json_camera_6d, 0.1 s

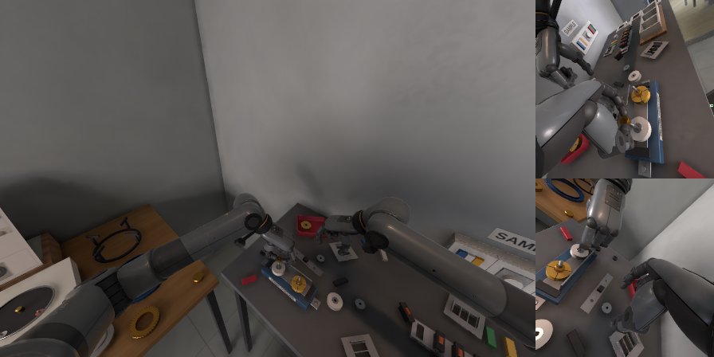R 205 216 582, 1 83 55, -72 -38 59, 33, tips 17 12 123, 27 80 125, 6 44 75, -13 40 66. L 41 265 583, 1 84 54, -98 -10 16, 4, tips 17 -31 107, 25 -58 109, 6 -45 65, -13 -42 58. Base. Camera 620, 0 -84 -54
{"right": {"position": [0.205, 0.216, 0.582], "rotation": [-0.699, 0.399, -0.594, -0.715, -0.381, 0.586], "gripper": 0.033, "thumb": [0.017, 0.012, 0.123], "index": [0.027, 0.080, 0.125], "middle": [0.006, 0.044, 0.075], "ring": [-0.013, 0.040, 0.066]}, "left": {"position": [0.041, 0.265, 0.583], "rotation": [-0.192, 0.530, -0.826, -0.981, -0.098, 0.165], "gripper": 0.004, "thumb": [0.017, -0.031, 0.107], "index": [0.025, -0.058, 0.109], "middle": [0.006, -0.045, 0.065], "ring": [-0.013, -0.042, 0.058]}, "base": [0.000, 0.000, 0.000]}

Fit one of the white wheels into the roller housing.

{"right": {"position": [0.206, 0.216, 0.582], "rotation": [-0.699, 0.398, -0.594, -0.715, -0.381, 0.586], "gripper": 0.033, "thumb": [0.017, 0.012, 0.124], "index": [0.026, 0.080, 0.125], "middle": [0.006, 0.044, 0.075], "ring": [-0.013, 0.040, 0.067]}, "left": {"position": [0.041, 0.270, 0.586], "rotation": [-0.192, 0.530, -0.826, -0.981, -0.098, 0.165], "gripper": 0.000, "thumb": [0.018, -0.035, 0.106], "index": [0.025, -0.053, 0.106], "middle": [0.006, -0.045, 0.065], "ring": [-0.013, -0.042, 0.057]}, "base": [0.000, 0.000, 0.000]}
